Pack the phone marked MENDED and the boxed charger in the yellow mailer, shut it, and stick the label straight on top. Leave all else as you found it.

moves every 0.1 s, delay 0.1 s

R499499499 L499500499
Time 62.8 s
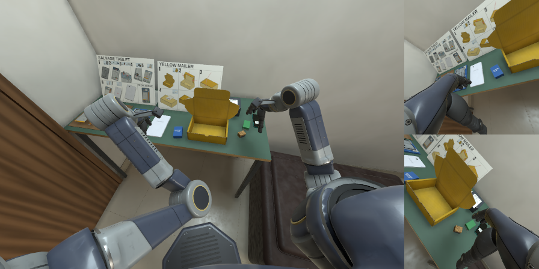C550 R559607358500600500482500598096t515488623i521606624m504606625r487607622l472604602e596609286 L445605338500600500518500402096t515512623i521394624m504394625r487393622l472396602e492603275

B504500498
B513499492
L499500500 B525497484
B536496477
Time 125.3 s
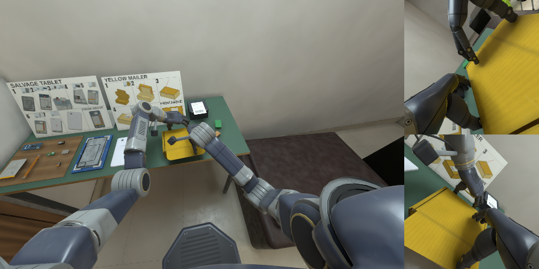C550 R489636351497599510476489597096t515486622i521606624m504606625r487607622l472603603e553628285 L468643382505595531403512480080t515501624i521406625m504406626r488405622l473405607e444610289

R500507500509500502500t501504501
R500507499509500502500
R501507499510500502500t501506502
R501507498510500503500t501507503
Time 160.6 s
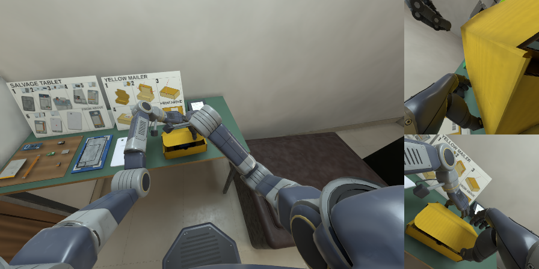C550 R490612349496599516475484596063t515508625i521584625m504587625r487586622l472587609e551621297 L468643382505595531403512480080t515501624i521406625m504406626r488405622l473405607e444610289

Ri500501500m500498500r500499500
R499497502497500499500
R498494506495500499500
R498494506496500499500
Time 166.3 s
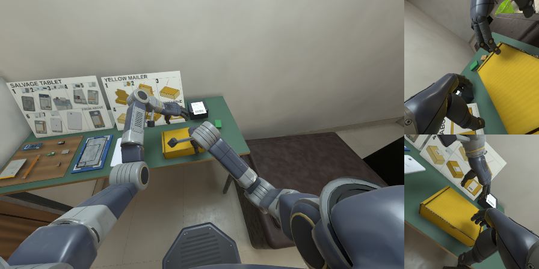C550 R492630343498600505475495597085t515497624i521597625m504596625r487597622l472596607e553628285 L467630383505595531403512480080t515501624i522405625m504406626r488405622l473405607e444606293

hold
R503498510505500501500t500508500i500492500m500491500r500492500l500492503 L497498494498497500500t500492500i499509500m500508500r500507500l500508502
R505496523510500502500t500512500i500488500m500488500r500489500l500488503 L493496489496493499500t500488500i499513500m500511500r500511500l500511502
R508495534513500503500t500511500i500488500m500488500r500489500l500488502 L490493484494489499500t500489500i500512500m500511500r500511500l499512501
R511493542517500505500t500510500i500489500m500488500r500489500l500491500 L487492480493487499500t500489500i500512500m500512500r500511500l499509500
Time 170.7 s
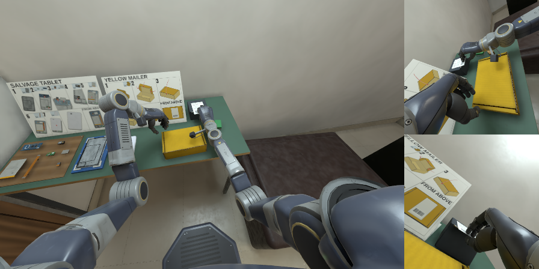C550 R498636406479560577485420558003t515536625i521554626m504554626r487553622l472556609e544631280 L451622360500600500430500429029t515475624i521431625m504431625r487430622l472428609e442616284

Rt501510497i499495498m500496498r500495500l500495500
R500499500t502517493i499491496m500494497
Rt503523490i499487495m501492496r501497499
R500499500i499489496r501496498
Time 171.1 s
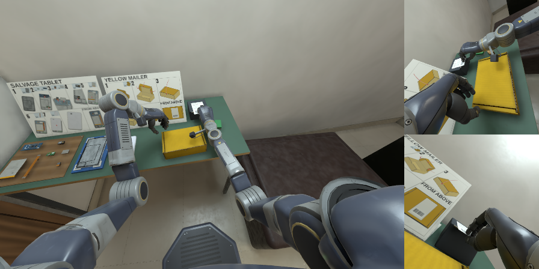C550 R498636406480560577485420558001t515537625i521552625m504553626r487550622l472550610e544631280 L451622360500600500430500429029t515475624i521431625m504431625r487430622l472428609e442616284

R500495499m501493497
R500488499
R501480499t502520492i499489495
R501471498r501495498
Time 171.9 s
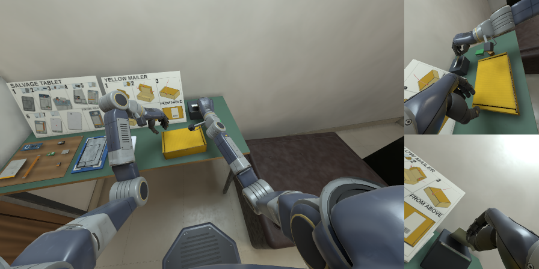C550 R497620404480560577485420558000t515542623i519552626m505552625r488545620l472549609e552629285 L451622359500600500430500429029t515475624i521431625m504431625r487430622l472428609e442616284

R485492455502500501500
R484497451502500501500
R484498451503500501500
R483500452503499501500
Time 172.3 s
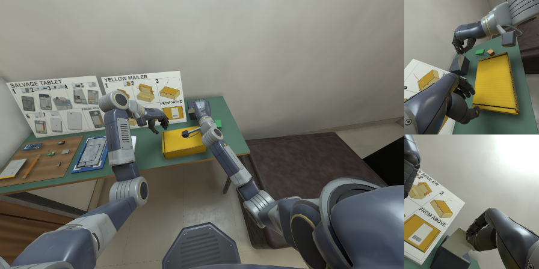C550 R491614387479558579485418556000t515542623i520552626m505552625r488545620l472549609e551633274 L451622360500600500430500429029t515475624i521431625m504431625r487430622l472428609e442616284

R483500452503499501500
R484500452503500501500
R486504457
R492514468501500500500
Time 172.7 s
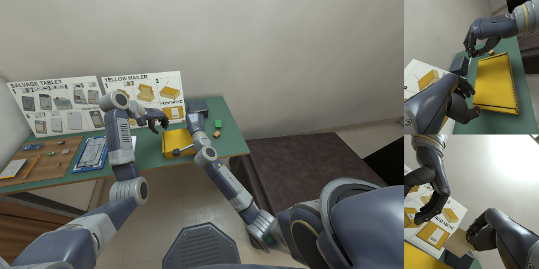C550 R484614367478554581486416552000t515542623i520552626m505552625r488545620l472549609e551636259 L451622360500600500430500429029t515475624i521431625m504431625r487430622l472428609e442616284

R498521479501500500500
R501523483
R503523484
R504522485
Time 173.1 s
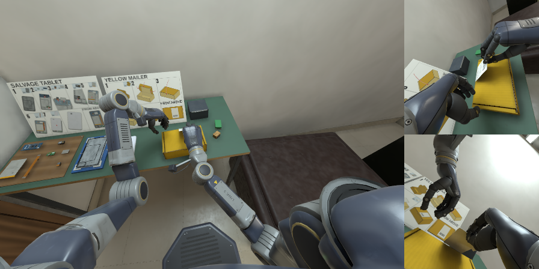C550 R482622356478553582486415551000t515542623i520552626m505552625r488545620l472549609e553637248 L451622360500600500430500429029t515475624i521431625m504431625r487430622l472428609e442616284

R504521487
R503519490
R501515494
R501508497
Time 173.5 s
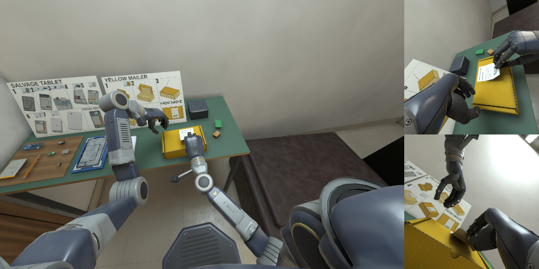C550 R483631351478553582486415551000t515542623i520552626m505552625r488545620l472549609e555636241 L451622360500600500430500429029t515475624i521431625m504431625r487430622l472428609e442616284

Ri500487494r501498499
hold
R500500500
L504501501500501500500
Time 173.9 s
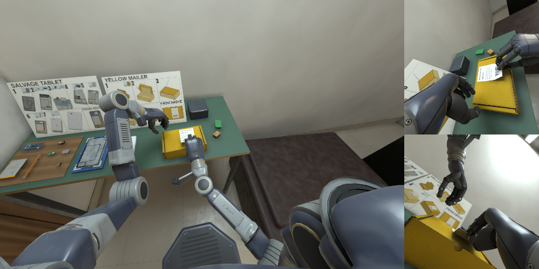C550 R484633350478553582486415551000t515542623i520552626m505552625r488547621l472549609e555636240 L451622360500600500430500429029t515475624i521431625m504431625r487430622l472428609e442616284

L513503503500504500500
L524506506500507500500
L535510509500510500500
L543512512500512500500
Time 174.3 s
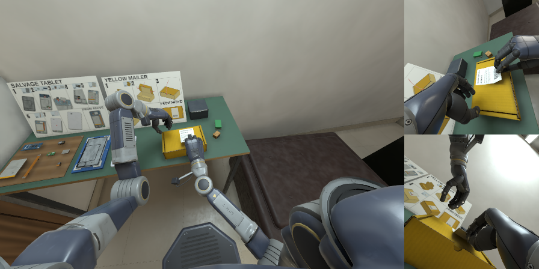C550 R484633350478553582486415551000t515542623i521552625m505552625r488547621l472549609e555636240 L457623361500600500426500433029t515475624i521431625m504431625r487430622l472428609e444616285

Rt501516494r501496498 L545513513500513500500
L541512511500512500500
L532509508501509500500
L521507505501506500500
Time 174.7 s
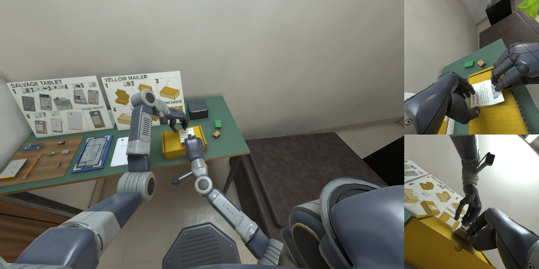C550 R483633350478553582486415551000t515541624i521551625m505551625r488547621l472549609e555636240 L475629367500600499415499448029t515475624i521431625m504431625r487430622l472428609e449612288

L509510501
L502512500
L499512499
L499510499
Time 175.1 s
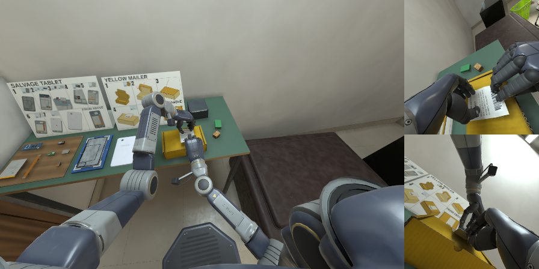C550 R483633350478553582486415551000t515541624i521551625m505551625r488547621l472549609e555636240 L481634368500600500412500453029t515475624i521431625m504431625r487430622l472428609e451611289

L500508499
Ri499488495m500496498r500496497 L500506499
L500508499
L500510499t499500501
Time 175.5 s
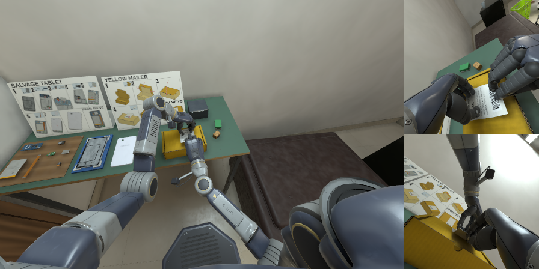C550 R483633350478553582486415551000t515541624i521551625m505551625r488547621l472549609e555636240 L481636369500600500412500452030t515476624i521431625m504431625r487430622l472428609e451612288

Lt499501501i500499500
Lt500497500i500502500m500501500
Lt500492499i500504500m500502500
Lt500493499
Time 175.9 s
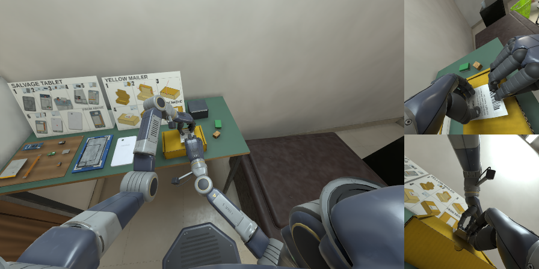C550 R483633351478553582486415551000t515541624i520551625m504551625r487547621l472549609e555636241 L481637369499600500412500452030t516476624i521431625m504431625r487430622l472428609e451612289

Rt500510496i500493497m500498499r501497499 Lt500494499i500502500
R501498500t500502500i500499500m500499500r500499500 Lt499496500i500499500
Rt500499500i500501500m500501500r500501500l500501500 Lt499497500m500499500
R500497500t500498500i500503500m500503500r500503500l500503500 Lt499498500i500498500
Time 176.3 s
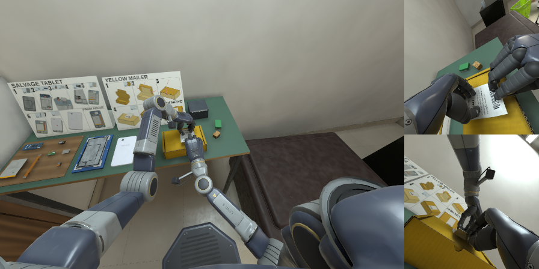C550 R483633351478553582486415551000t515540624i521551625m504552625r487548621l472549609e555636241 L481637369499600500412500452026t516474624i521434625m504433625r487430622l472428609e451612289

R500497500t500497500i500506501m500504500r500504500l500504500 Lt499499500
R500497500t500495499i500508500m500508500r500507500l500508500 Li500498500
R501498498t500492499i500508500m500508500r500512500l500510500 Lt499500500
R501498496499500500500t500493499l500511500 Li500498500
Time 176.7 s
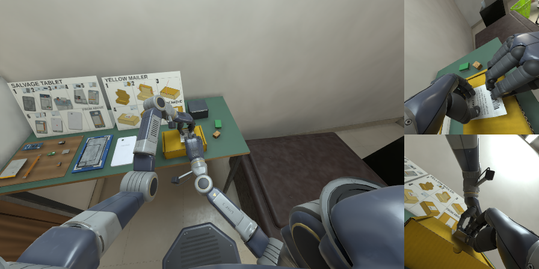C550 R483632351478553582486415551007t515535625i520557626m504556625r487552621l472553609e555636241 L481637369499600500412500452027t516475624i521434625m504432625r487430622l472428609e451612289

R501498495497500499500t499495499r500507501l500506500
R502498493497500499500l500504500 Lt499498500
R502498491497500500500t499501499m500501500 Lt499496500i500500501
R502498491497499500500 Lt498495499i500501500
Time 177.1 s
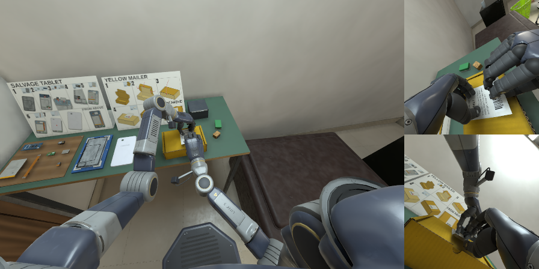C550 R484632350479555581486417553021t515526624i520562626m504562625r487562621l472563609e555636240 L481637369499600500412500452027t517475624i521433625m504433624r487430622l472428609e451612288

R501498492497499499500t500503500
R502499493497500499500t500504500 Lt499498500i500499500
R501500495497500499500t500504501 Lt499500501
R501500496497500499500 Lt499501501i500499501
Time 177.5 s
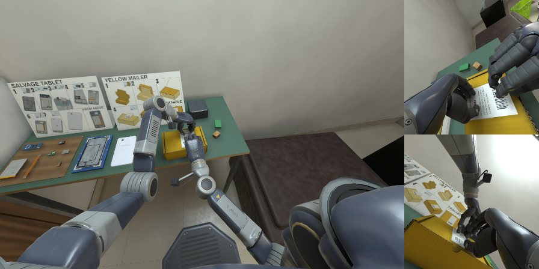C550 R484632347478559578485419557019t515529624i520562626m504563625r487563622l472564609e555635238 L481637369500600501412501453024t516472623i521434624m504433624r487430622l472428609e451612289

R501500497 Li500498501
R501500498499500500500
Lt499502500
Lt499503500
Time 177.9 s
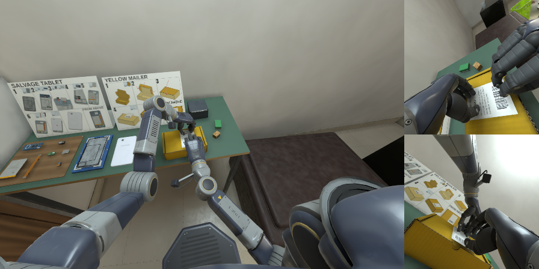C550 R485632345479561576484421559016t515531625i520562626m504563625r487563622l472564609e556635237 L481637369500600500412500453024t516472624i521434625m504432624r487430622l472428609e451612289

hold
Lm500498501
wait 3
R500501501
R500502501
hold
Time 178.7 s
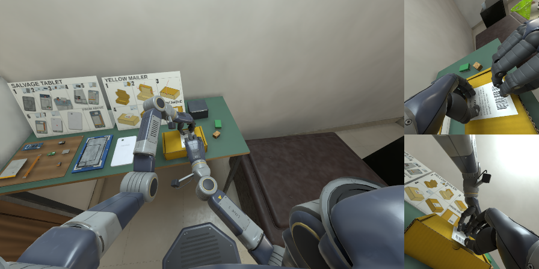C550 R485632345479561576484421559016t515531625i520562626m504563625r487563622l472564609e555635237 L481637369501600501412501453024t516472623i521434625m504433624r487430622l472428609e451612288

hold
R509497500 L498502498
R520493501 L498495497
R531490503499501500500 L501488490
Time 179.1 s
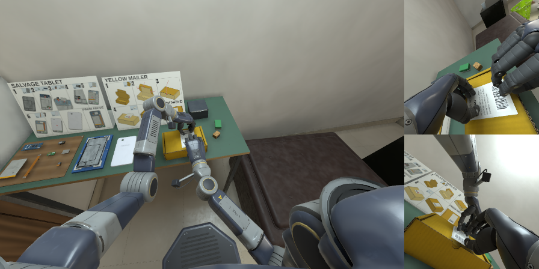C550 R486632345479561576484421559016t515531625i520562626m504563625r487563622l472564609e556635236 L481637369501600500412501453026t516473624i521433625m504432625r487430622l472428609e451612288

R539487503498501499500 L504484482t500502500i500499500
R541486504496501499500 L505491479500501500500
R538486506494501499500e511499502 L505499481
R536488509493501498500e512502510 L503505487
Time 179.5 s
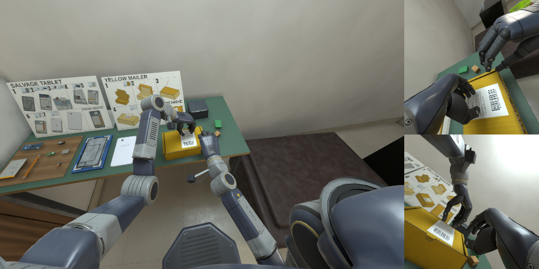C550 R502627347480564574484423562016t515531625i520562626m504563625r487563622l472564609e556633228 L482632363500600500412500453030t515476624i521431625m504431625r487430622l472428609e451615285

R536488510492501497500 L501510494
R538488511490501497500 L500512498
R539487510489501497500 L500510499
R537488509490501497500 L500506499
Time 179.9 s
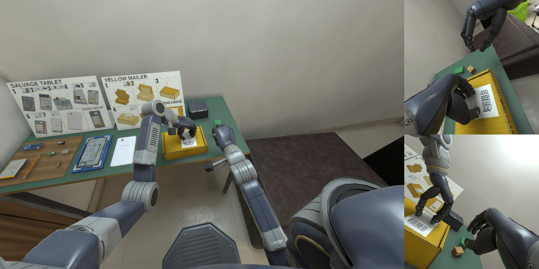C550 R518622351484574566483432572016t515531625i520562626m504563625r487563622l472564609e558634233 L482636359500600500412500453030t515476624i521431625m504431625r487430622l472428609e451618282

R530490507492501498500 L500499498
R520493505495501499500 L500493496
R509497502498500499500 L501487491
L503486484
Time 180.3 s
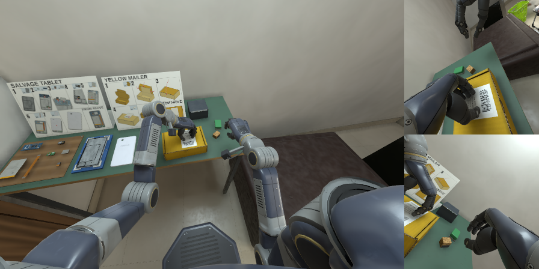C550 R532618354487581556482442579016t515531625i520562626m504563625r487563622l472564609e552636242 L483636359500600500412500453030t515476624i521431625m504431625r487430622l472428609e451618282

L504494480
L504502482
L502510490
R500500500 L500513497
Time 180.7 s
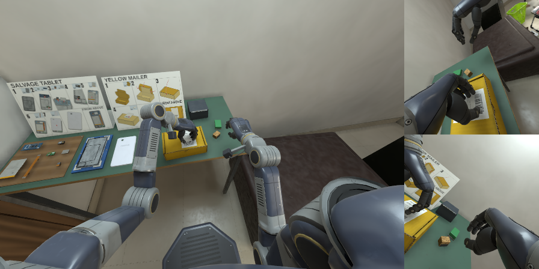C550 R532618354487582556481442580016t515531625i520562626m504563625r487563622l472564609e551636243 L484633352500600500412500453030t515476624i521431625m504431625r487430622l472428609e451621278

L500512499
L500508499
hold
L499504498
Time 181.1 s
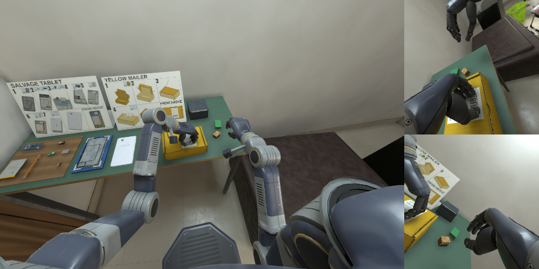C550 R532618354487582556481442580016t515531625i520562626m504563625r487563622l472564609e551636243 L485637351500600500412500453029t515476624i521432625m504432625r487430622l472428609e451623276

hold
Lt500500501
Li500498500m500498501
hold
Lt499500500
Rt500499500i501501500m500501500r500501500l500501500 Lt499502500i500498500m500496501r500498500l500498500
Rt500490500i501510500m500509500r500509500l501509500 L499496499t499512500i500491500m501487501r500490500l500491500
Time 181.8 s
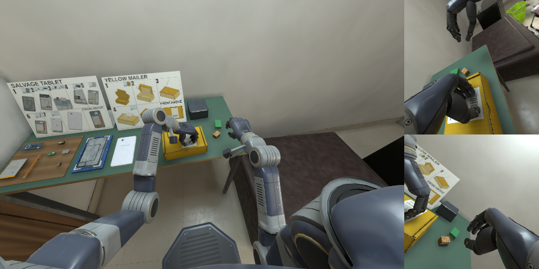C550 R532618354487582556481442580016t515531625i520562626m504563625r487563622l472564609e551636243 L484637351500600500412500453030t515475624i521430625m504431625r487430622l472428609e451623276

Rt500483500i500517500m500513500r500516500l499516500 L498485498t499514500i500490500m501485501
Rm500514500l500513500 L488474495501496499500t500509500l500493500e501497504
Rm500509500r500509500l500509499 L473470489502491498500t501502500i500498500m500499500
Rm500505500 L460474484503487497500
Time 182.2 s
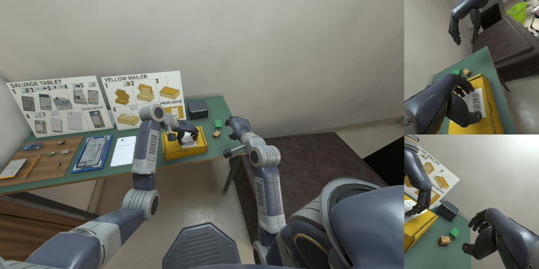C550 R532618354487582556481442580043t515518625i521577626m504575625r487576622l472578610e551636242 L482631350500600500413501451053t514487624i521421625m505417626r487421622l472419609e451622277

L453481482503485497500m499504499
Rl500501500 L451485482502484497500
L451486482502484497500
L451486482502484497500
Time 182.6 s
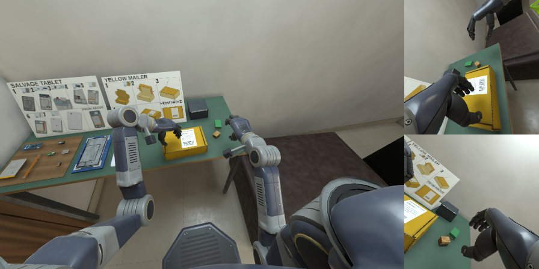C550 R532618354487582556481442580050t515514625i521579626m504579625r487579622l472582609e552636243 L464622344505600506426507434050t515486624i521421625m504421625r487420622l472418609e447626272

L452486482502484497500
L460488484502487498500
L471491488502490499500
L483495493501494499500
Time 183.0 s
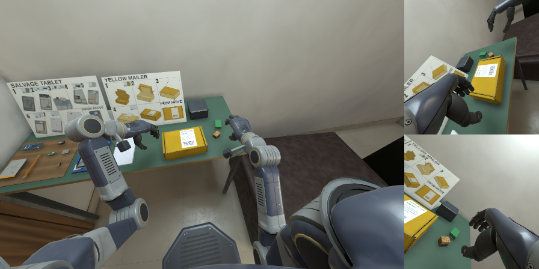C550 R532618354487582556481442580050t515514625i521579626m504579625r487579622l472582609e552636243 L444616337507599511443513419050t515486625i521421625m504421625r487420622l472418609e443627269

hold
hold
hold
hold
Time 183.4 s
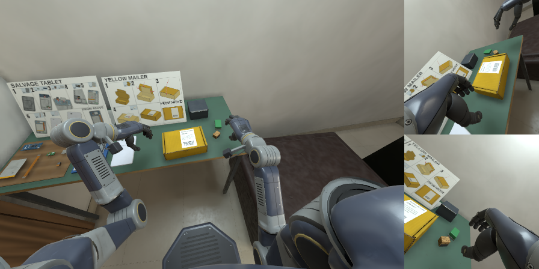C550 R532618354487582556481442580050t515514625i521579626m504579625r487579622l472582609e551636243 L439615335508599512448514416050t515486625i521421625m504421625r487420622l472418609e442628268

hold
R500499498
hold
hold
hold
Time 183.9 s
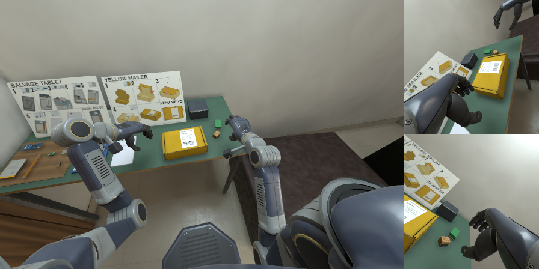C550 R532618354487582556481442580050t515514625i521579626m504579625r487579622l472582609e552636242 L439615336508599512448514416050t515486625i521421625m504421625r487420622l472418609e442628268

hold
hold
hold
hold
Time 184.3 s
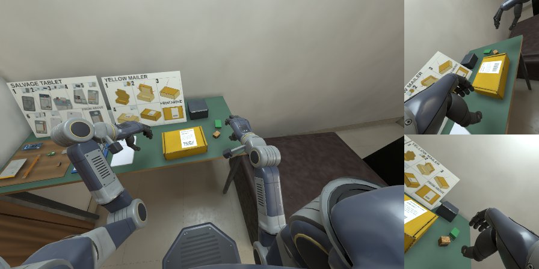C550 R532618354487582556481442580050t515514625i521579626m504579625r487579622l472582609e552636242 L439615336508599512448514416050t515486625i521421625m504421625r487420622l472418609e442628268

hold
hold
hold
hold
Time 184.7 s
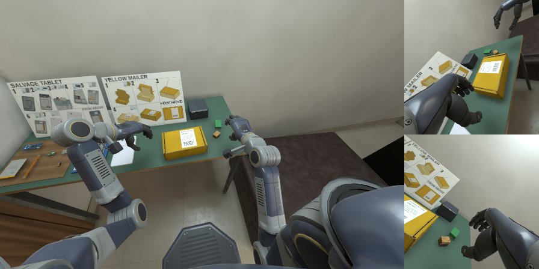C550 R532618354487582556481442580050t515514625i521579626m504579625r487579622l472582609e552636242 L439615336508599512448514416050t515486625i521421625m504421625r487420622l472418609e442628268

done
